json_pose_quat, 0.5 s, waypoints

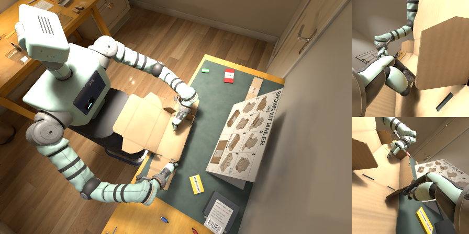R 557 -167 907, 11 25 -96, 37 89 27, 0, tips 12 48 101, 20 40 103, 3 41 102. L 491 43 863, -5 -35 -94, 14 93 -35, 0, tips 18 -37 68, 14 -42 105, 5 -37 63. Base. Camera 667 -246 1734, -21 37 -91, 94 35 -7
{"right": {"position": [0.557, -0.167, 0.907], "rotation": [0.031, 0.194, 0.971, 0.135], "gripper": 0.000, "thumb": [0.012, 0.048, 0.101], "index": [0.020, 0.040, 0.103], "middle": [0.003, 0.041, 0.102]}, "left": {"position": [0.491, 0.043, 0.863], "rotation": [0.011, -0.072, -0.981, 0.178], "gripper": 0.000, "thumb": [0.018, -0.037, 0.068], "index": [0.014, -0.042, 0.105], "middle": [0.005, -0.037, 0.063]}, "base": [0.000, 0.000, 0.000]}

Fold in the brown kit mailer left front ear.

{"right": {"position": [0.548, -0.099, 0.902], "rotation": [0.023, 0.173, 0.975, 0.137], "thumb": [0.009, 0.038, 0.104], "index": [0.022, 0.042, 0.104], "middle": [0.003, 0.044, 0.103]}, "left": {"position": [0.492, 0.041, 0.853], "rotation": [0.012, -0.071, -0.982, 0.174], "index": [0.011, -0.054, 0.107], "middle": [0.006, -0.037, 0.062]}}
